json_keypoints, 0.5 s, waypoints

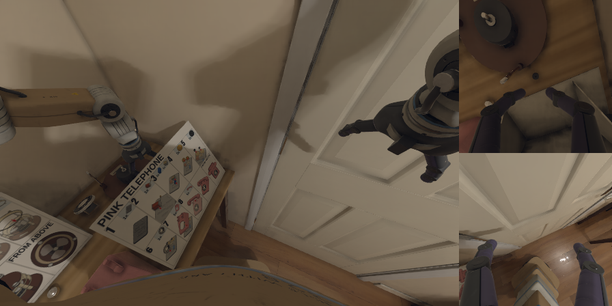R 323 -270 1220, 37 -37 -85, -71 -71 0, 126, tips 0 -74 146, 0 74 147. L 429 360 920, 0 0 -100, 76 -65 0, 33, tips 0 25 146, 0 -25 147. Base. Camera 93 8 1460, 64 6 -77, 9 -100 0
{"right": {"points": [277.8, -224.9, 1322.3, 374.3, -218.0, 1220.5, 271.1, -321.4, 1220.4], "thumb": [0.0, -74.4, 146.1], "index": [0.0, 73.8, 146.7]}, "left": {"points": [429.3, 359.4, 1040.2, 449.3, 342.1, 920.1, 409.0, 376.9, 920.2], "thumb": [0.0, 25.3, 146.1], "index": [0.0, -24.5, 147.0]}, "base": [0.0, 0.0, 0.000]}

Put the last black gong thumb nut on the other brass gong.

{"right": {"points": [277.8, -224.9, 1322.3, 374.3, -218.0, 1220.5, 271.0, -321.3, 1220.4], "index": [0.0, 73.6, 146.8]}, "left": {"points": [427.4, 357.1, 950.6, 447.6, 339.7, 830.6, 407.6, 374.9, 830.6], "thumb": [0.0, 25.8, 146.2], "index": [0.0, -25.2, 147.1]}, "base": [0.2, 0.0, 0.000]}
